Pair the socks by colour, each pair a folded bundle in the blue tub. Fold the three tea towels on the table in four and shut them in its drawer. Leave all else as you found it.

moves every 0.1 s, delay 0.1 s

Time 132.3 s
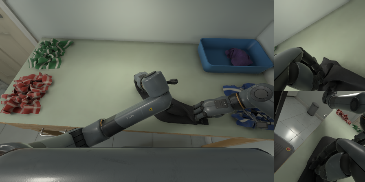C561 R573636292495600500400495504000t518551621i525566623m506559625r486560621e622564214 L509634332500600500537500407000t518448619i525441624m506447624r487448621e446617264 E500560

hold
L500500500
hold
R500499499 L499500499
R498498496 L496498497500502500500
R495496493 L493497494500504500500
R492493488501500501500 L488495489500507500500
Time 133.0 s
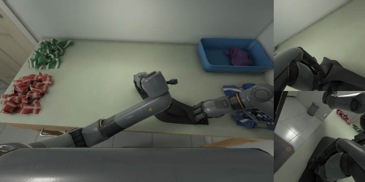C561 R572635291494600500400494504000t518551621i525566623m506559625r486560621e622563212 L507634331500600500535500406000t518448619i525441624m506447624r487448621e443617263 E500560

R491492485500500502500 L485493487500509500500
R492493487500500502500 L487494488500510500500
R495495491 L491497492500509500500
L496499498500505500500
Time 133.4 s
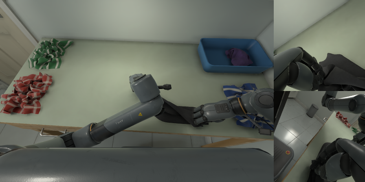C561 R569632286492600501400492504000t518551621i525566623m506560625r486560621e620563206 L502632327500600500522500402000t518448619i525441624m506447624r487448621e435618260 E500560

R501501502 L501500502
R504503507 L505501506499497500500
R507504510500500499500 L509503509500494500500
R509506515500500498500 L513505514500494500500e515497512
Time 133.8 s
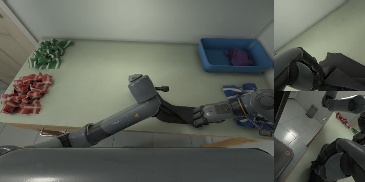C561 R570633287492600501400492504000t518551621i525566623m506560625r486560621e621563208 L503632328500600500522500403000t518448619i525441624m506447624r487448621e438618261 E500560

R510507517500500498500 L515506516500494500500e516496514
R509505515 L512505514
R506504510 L508504509500498500500
R503502504 L504501503
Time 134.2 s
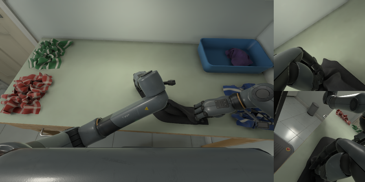C561 R574635293494600501400494504000t518551621i525566623m506559625r486560621e622564214 L508634333500600499529499404000t518448619i525441624m506447624r487448621e444616265 E500560

L501500500501499499500
hold
L500500500500500500500
hold
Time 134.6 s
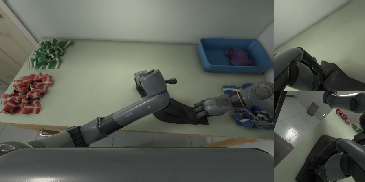C561 R575636294494600501400494504000t518551621i525566623m506559625r486560621e623564214 L509635334500600500530500405000t518448619i525441624m506447624r487448621e444616266 E500560

L500500500
Lt502487493
Rt501509495i500496499m500496497r500504501 Lt501497498i500505498m500500499r499494501
Rt499484502i501506501m500510500r499510501 Lt499520504i501490501m500485501r499486501
Rt499467503i501514501m500517499r498521500 Lt498538505i502481501m500473501r498476501
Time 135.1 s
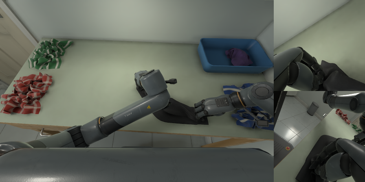C561 R575636294494600501400494504000t518550621i525566623m506560625r486562621e623564214 L509635334500600500530500405000t518449619i525440624m506447623r487445621e444616266 E500560

Rt499460503i501516502m500522500 Lm500475501r498476499
Rt499472501i501510501m500514500r499512499 Lt500525501i501485500m500484500
Rt500487499m500507500
hold
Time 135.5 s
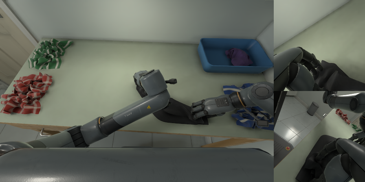C561 R575636294494600501400494504052t517513624i527582625m506581625r484581621e622564214 L509635334500600500530500405049t517486624i527420625m506419624r484419621e444616266 E500560

Li500499500
hold
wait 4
R500497500 L500497500500501500500
R500493500 L500493500501502500500
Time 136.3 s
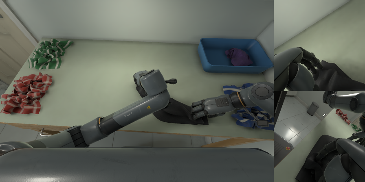C561 R575636294494600501400494504054t517511623i527582625m506582625r484582621e623564214 L509634334500600500530500405054t517489623i527418625m506418624r484418621e444616266 E500560

R500487500500500501500 L499486500502503500500
R500483500 L498481499502504501500
R500482501500500501500 L497480499502504501500
R501484501500500502500e500497499 L497482500502505501500
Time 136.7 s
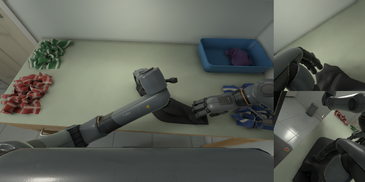C561 R575630294493600501400493504054t517511623i527582625m506582625r484582621e622564213 L509628334500600502525502403054t517489623i527418625m506418624r484418621e443616267 E500560

R502487501500501502500 L496484500502506500500
R502490501 L495486500502507500500
R501491502500501501500 L492488500502508500500
R502492502500502502500 L488488500502509500500
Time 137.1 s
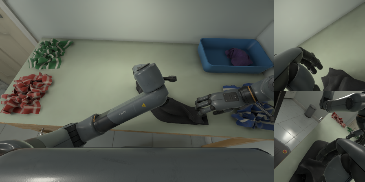C561 R575624294491600501401491505054t517511623i527582625m506582625r484582621e622563212 L507621334499600506516506401054t517489623i527418625m506418624r484418621e439615268 E500560

R503492503500503502500 L483488500502509500500
R503492503500503502500 L479489501502509500500
R503493503 L476489502502509500500e472497495
R504494504500502501500 L472490501502509500500e469496492
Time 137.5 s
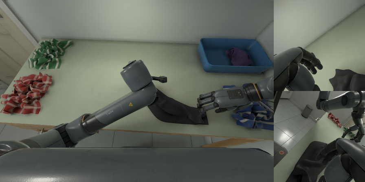C561 R576621296488599502401488509054t517511623i527582625m506582625r484582621e621564211 L499616335500600509502509400054t517489623i527418625m506418624r484418621e429614267 E500560

R504494504500503501500 L468491502502509499500e467496487
R504494504500503502500 L465491502502509499500
R505495505500502502500 L461492502502509500500
R505496506500502501500 L458493502502509500500
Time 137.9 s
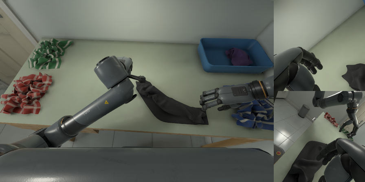C561 R578618297486599502402486513054t517511623i527582625m506582625r484582621e621565211 L485612336503599512488512402054t517489623i527418625m506418624r484418621e415612260 E500560

R506496506500502501500 L455494503502509500500
R506497506500502502500 L452495503502509500500
R506498507500502502500 L450497503502509500500
R506498507500502501500 L450498503502509500500
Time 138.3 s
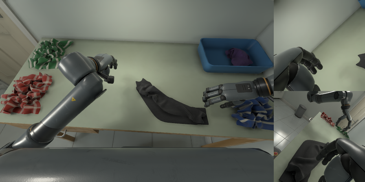C561 R581617300484599503403484515054t517511623i527582625m506582625r484582621e622566212 L465609337505599515474515405054t517489623i527418625m506418624r484418621e400606246 E500560

R505499505500502501500 L461498502502507500500
R503500503 L476499501501504500500
L489500501
hold
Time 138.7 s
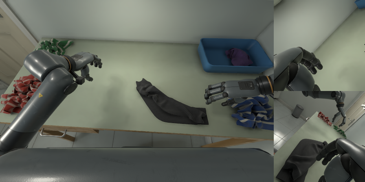C561 R583616302483598503403482518054t517511623i527582625m506582625r484582621e622566213 L451609338506599516465517408054t517489623i527418625m506418624r484418621e394602239 E500560

hold
L500500500
hold
hold
R493500503500502499500t500495500i501505499m500505500r500505500
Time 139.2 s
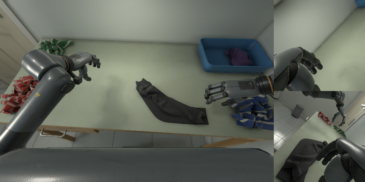C561 R583616302483598503403482518054t517511623i527582625m506582625r484582621e622566213 L450609338506599516465517408054t517489623i527418625m506418624r484418621e394602239 E500560

R484500508500505499500e503494504
R471500514499508498500
R459500519499512497500i500502500m500502500r500502500
R454500522499513497500
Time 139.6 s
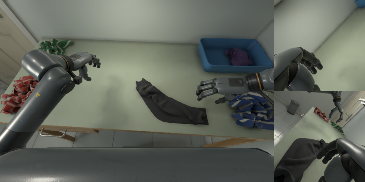C561 R571617308486599504405486529063t517507623i527587624m506587625r484587621e624562218 L450609338506599516465517408054t517489623i527418625m506418624r484418621e394602239 E500560

R454501522499514498500
R456501521500514498500
R459502519500513498500e505484537
R470501513500509498500e497531517
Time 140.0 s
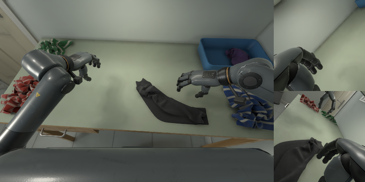C561 R553618317491600503412491548064t517506623i527587624m506587625r484587621e627554234 L450609338506599516465517408054t517489623i527418625m506418624r484418621e394602239 E500560

R480500508501506499500e482579497
R486500506501505500500e470589492
R487500506501505500500e465572498
R486501506500505499500e472548504
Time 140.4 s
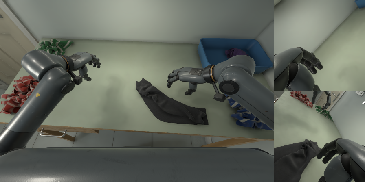C561 R545618321493600504417491555064t517506623i527587624m506587625r484587621e616587233 L450609338506599516465517408054t517489623i527418625m506418624r484418621e394602239 E500560

R484501507499505498500e480529510
R477502511499508498500e484520520
R468503514499511498500e484517530
R463505515499511497500e480518535
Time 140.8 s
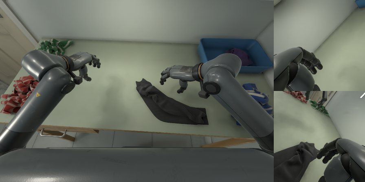C561 R535619325496600503424495565064t517506623i527587624m506587625r484587621e608597242 L450609338506599516465517408054t517489623i527418625m506418624r484418621e394602239 E500560

R461507516499511497500
R461510516498511498500
R462512515498510499500
R467514513499510498500
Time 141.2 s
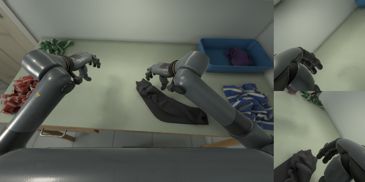C561 R517624333500600499437501577064t517506623i527587624m506587625r484587621e597605257 L450609338506599516465517408054t517489623i527418625m506418624r484418621e394602239 E500560

R473515510499510498500
R483515506498508499500
R491515503499506499500
R497516501499503499500
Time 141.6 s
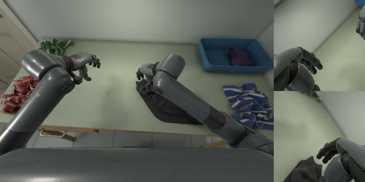C561 R511630335503600497445504584064t517506623i527587624m506587625r484587621e589609262 L450609338506599516465517408054t517489623i527418625m506418624r484418621e394602239 E500560

R499516500
R500517500
R500517500500500500500
R500513500
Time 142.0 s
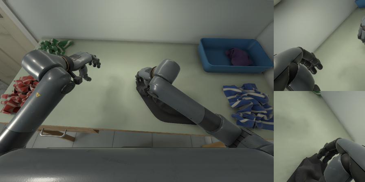C561 R510637335503600496446505584064t517506623i527587624m506587625r484587621e588610260 L450609338506599516465517408054t517489623i527418625m506418624r484418621e394602239 E500560

R499508500
R500505499
hold
hold
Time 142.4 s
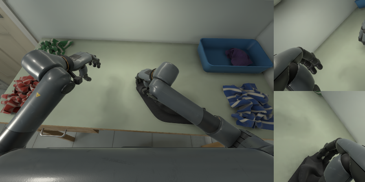C561 R510639335503600497446503584064t517506623i527587624m506587624r484587621e588610259 L450609338506599516465517408054t517489623i527418625m506418624r484418621e394602239 E500560

R500504499498500499500
Rt500506500i500495500m500497500r500496500
Rt500507500i499494500m500495500r500495500
Rr500495500
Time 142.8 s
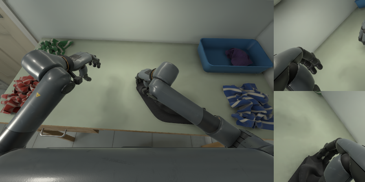C561 R510638335503600497446504584058t517510623i527584624m506585624r484584621e588610259 L450609338506599516465517408054t517489623i527418625m506418624r484418621e394602239 E500560

Rt500505500i499494500r500495500
Rt500504500m500495500r500495500
Rt500504500i499494500r500495500
Rt500504500r500495500
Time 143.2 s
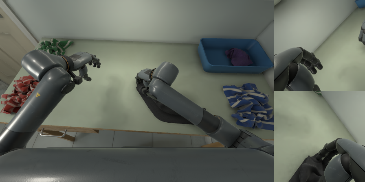C561 R510638335503600497446504584052t517514623i527582624m506583624r485578621e588610259 L450609338506599516465517408054t517489623i527418625m506418624r484418621e394602239 E500560

Rt500504500m500495500r500495500
Rt500504500i500495500r500495500
Rt500504500r500495500
Rt500504500m500496500r500495500
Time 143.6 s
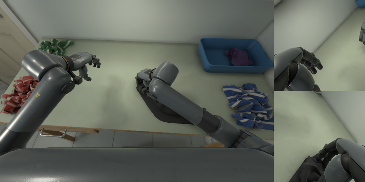C561 R510638335503600497446504584048t517516623i527581625m506581624r485572621e588610260 L450609338506599516465517408054t517489623i527418625m506418624r484418621e394602239 E500560

Rt500504500i500495500m500495500r500495500
Rt500504500r500495500
Rt500504500i500499500m500496500r500495500
Rt500504500m500496500r500495500
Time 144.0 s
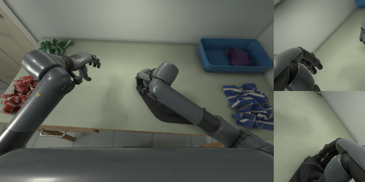C561 R510638335503600497446504584043t516519624i527581625m506577624r486566621e588610260 L450609338506599516465517408054t517489623i527418625m506418624r484418621e394602239 E500560

Rt500504500m500496500r500495500
Rt500505500m500495500r500495500
Ri500499500r500495500
Rt500505500m500495500r500495500
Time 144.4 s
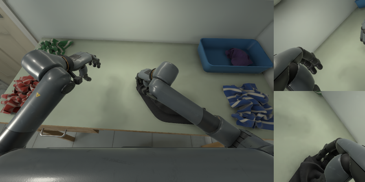C561 R510638335503600497446504584040t516521624i527581625m506575624r486560621e588610260 L450609338506599516465517408054t517489623i527418625m506418624r484418621e394602239 E500560

Rt501506500m500495500r500495500
Rr500495500
Rt501507499m500498500r500495500
Rt500507499m500501500r500495500
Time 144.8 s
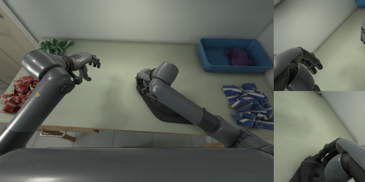C561 R510638335503600497446504584036t517525624i527581625m506573625r487553621e588610260 L450609338506599516465517408054t517489623i527418625m506418624r484418621e394602239 E500560

Rm500501500r500495500
Rr500495500
Rt501505500
Rt501505500i500499500
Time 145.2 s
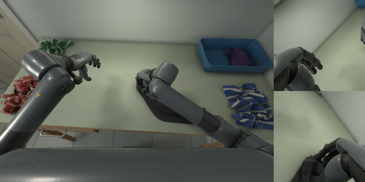C561 R510638335503600497446504584033t516527624i527581625m506573624r487548621e588610260 L450609338506599516465517408054t517489623i527418625m506418624r484418621e394602239 E500560

Rt501506500
Rt501509498i500495500m500498500r498519500
Rt502520494i499488499m500494499r498523500
Rt503529489i499483498m500490498r498519500
Rt503525489i499484497r499508500
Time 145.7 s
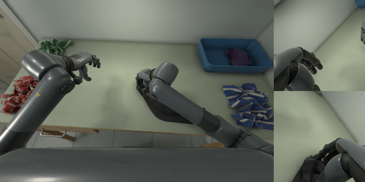C561 R510638335503600497446504584018t517539622i526577624m506570624r486566621e588610260 L450609338506599516465517408054t517489623i527418625m506418624r484418621e394602239 E500560

Rt502515493i499487497m500493498r500500499
R502503499t501506498i499491498m500494499r500497500
hold
R501502499t501506498r500498500
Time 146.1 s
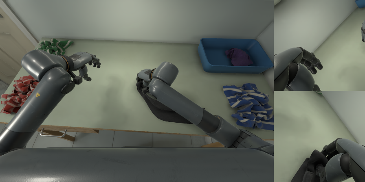C561 R510639335503600496446504584000t519553616i525568623m506565623r486568621e588610260 L450609338506599516465517408054t517489623i527418625m506418624r484418621e394602239 E500560

Rt501508497i499491498m500494498r500498500
Ri499490498r500498500
Rr500498500
Rt501508496m500493498r500498500
Ri499489497
R502501499t501509496
R503498498500498500500m500493498
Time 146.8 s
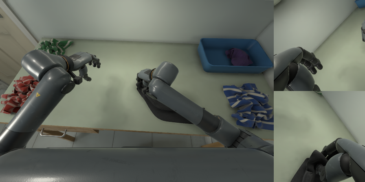C561 R510639335503600496446505584000t519554617i525568624m506564624r486564621e588610260 L450609338506599516465517408054t517489623i527418625m506418624r484418621e394602239 E500560

R505492497500494500500r500499500
R507483495501489501500i499488497m500492498
R510476493501486502500
R512476492501485502500t501510495m500492497r500499500
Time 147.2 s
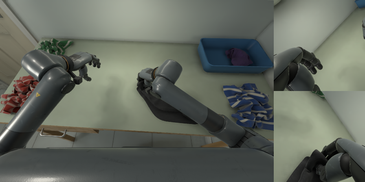C561 R513632333502600498434503575000t519554618i525568624m506563624r486563621e593606260 L450609338506599516465517408054t517489623i527418625m506418624r484418621e394602239 E500560

R513479492502485501500i499488496
R514482491501484501500m500492497
R515485490501484502500
R516487489500485502500
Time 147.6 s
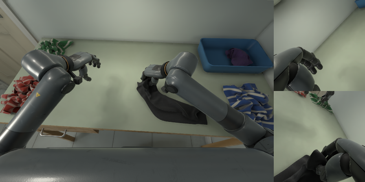C561 R518625330500600501420500560000t519554618i525568624m506563624r486562621e602600258 L450609338506599516465517408054t517489623i527418625m506418624r484418621e394602239 E500560

R517489489500485501500
R518489489500484501500
R520490488500484501500
R521492487500485501500
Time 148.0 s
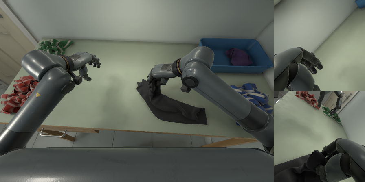C561 R527619324498600502407497537000t519554618i525568624m506563624r486562621e610593254 L450609338506599516465517408054t517489623i527418625m506418624r484418621e394602239 E500560

R522493486500485501500
R524494485500484501500
R523496486500485501500
R517498490499490501500
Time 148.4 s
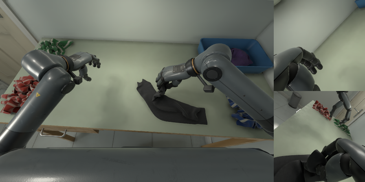C561 R536616318495600502401495515000t519554618i525568624m506563624r486562621e616587248 L450609338506599516465517408054t517489623i527418625m506418624r484418621e394602239 E500560

R510500495499494500500
R504500498
hold
hold
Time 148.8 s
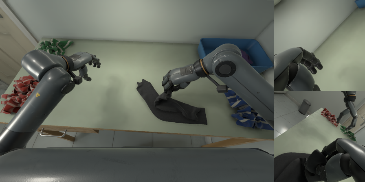C561 R539616316495600501401495509000t519554618i525568624m506563624r486562621e617586246 L450609338506599516465517408054t517489623i527418625m506418624r484418621e394602239 E500560

R504501498500500501500
R509501494500499503500
R516502488500498505500
R522503484500497507500
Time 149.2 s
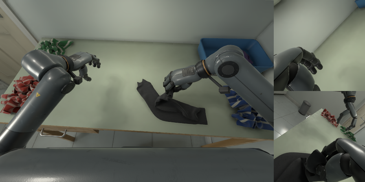C561 R541616314492600501401492508000t519554618i525568624m506563624r486562621e618586240 L450609338506599516465517408054t517489623i527418625m506418624r484418621e394602239 E500560

R524505482500496508500
R524506483500496509500e495505467
R523507484500496508500
R522509485500497508500
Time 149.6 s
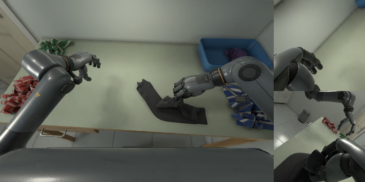C561 R552619306478598502402478502000t519554617i525568624m506563624r486562621e616587226 L450609338506599516465517408054t517489623i527418625m506418624r484418621e394602239 E500560

R521511486499498507500
R520514486499499507500
R519517487500499507500
R518519488500500506500
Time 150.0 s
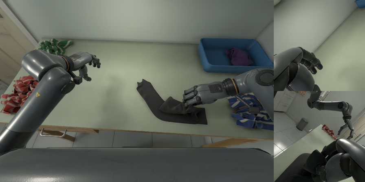C561 R560624300468595501405468501000t519554617i525568624m506563624r486562621e612588216 L450609338506599516465517408054t517489623i527418625m506418624r484418621e394602239 E500560

R514515491499500504500
R508510495499500503500
R503505498
hold
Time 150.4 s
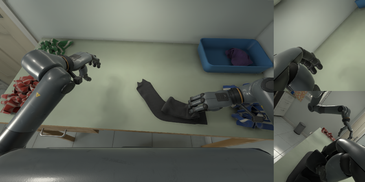C561 R565630297462593501407462501000t519554617i525568624m506563624r486562621e610589213 L450609338506599516465517408054t517489623i527418625m506418624r484418621e394602239 E500560

hold
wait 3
R500500501
hold
hold
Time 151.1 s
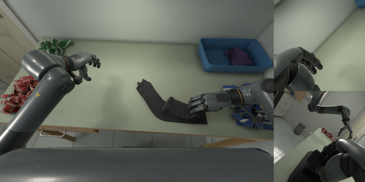C561 R565630297462593501407462501000t519554617i525568624m506563624r486562621e611589213 L450609338506599516465517408054t517489623i527418625m506418624r484418621e394602239 E500560

hold
Rt501506497i499489497m500495498r500501500
R499499500t499489503i500498499m500503499r499507500
Rt498470506i501507500m500513500r499510500
R500500500t498464506i501511501m500513500r499514500
Rt499469503i501512501m500513501
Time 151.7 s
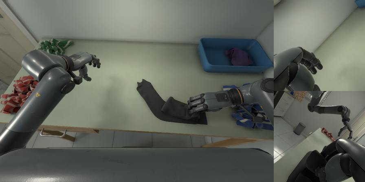C561 R565629297462593501407462501017t518537622i526570624m506570624r485570621e611589213 L450609338506599516465517408054t517489623i527418625m506418624r484418621e394602239 E500560

Rt500484500i501506500m500506500r499507500
Rt500494500m500503500
hold
hold
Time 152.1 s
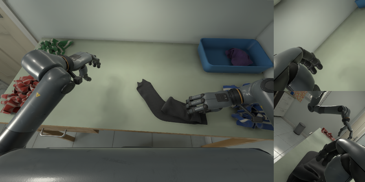C561 R565629297462593501407462501047t517515623i526579624m506579624r485579621e611589213 L450609338506599516465517408054t517489623i527418625m506418624r484418621e394602239 E500560

hold
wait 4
R502494501500500499500
R505487502500500498500
R506477504500500497500
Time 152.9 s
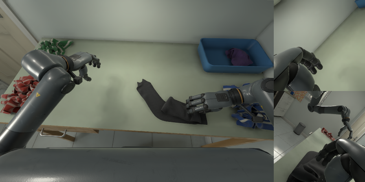C561 R565628297463593501407463501048t517515624i526579624m506579624r485579621e611589214 L450609338506599516465517408054t517489623i527418625m506418624r484418621e394602239 E500560

R505472507500500495500
R500479510500502494500
R492490513499504493500
R478497517499506491500
